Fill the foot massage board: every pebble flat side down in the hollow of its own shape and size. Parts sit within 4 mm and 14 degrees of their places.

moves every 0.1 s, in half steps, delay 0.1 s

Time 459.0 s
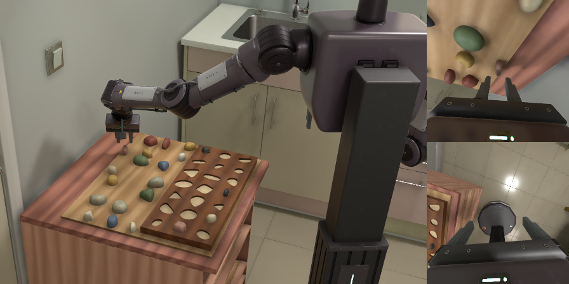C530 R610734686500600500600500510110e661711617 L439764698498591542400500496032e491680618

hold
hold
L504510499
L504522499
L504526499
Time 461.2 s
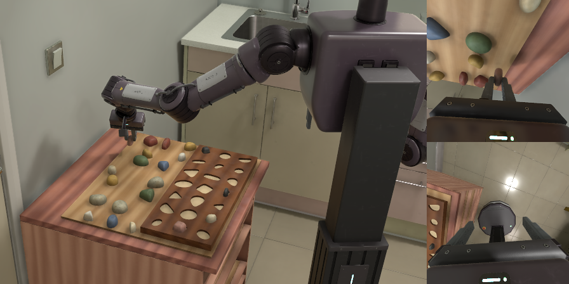C530 R609734686500600500600500510110e661711617 L446759696506591542401500515017e491681612

L602494472500564500500
L602498472499566498500e490488487
L602498472499568498500e483476491
L601496471500566500500e478468494
L602498469502566499500e477462500
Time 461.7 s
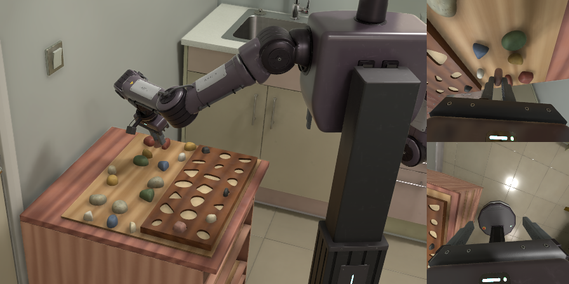C530 R609734686500600499600500510110e660711617 L476758688530591529432500573017e487677604

L602498469502566499500e476460511
L600498469500566500500e479464521
L585500473500560500500e485474529
L567504479500552500500e493484533
L545508486500540500500e500494533
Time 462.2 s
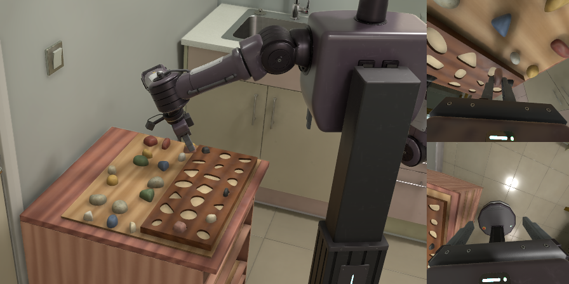C530 R610734686500600500600500510110e661711617 L499758680541591509480500598017e483669607

L524512492500526500500e502500529
L511508494500512500500e502502519
hold
hold
hold
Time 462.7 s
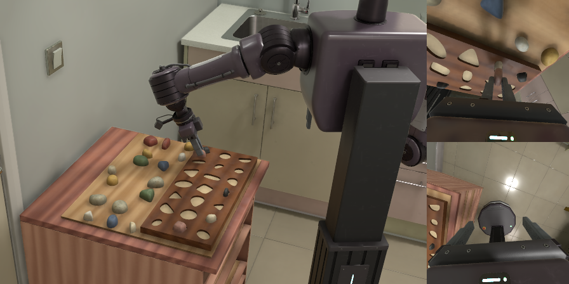C530 R609734686500600500600500510110e660711617 L506760678542591499502500600017e483668612

hold
hold
L502500499
hold
L500498497
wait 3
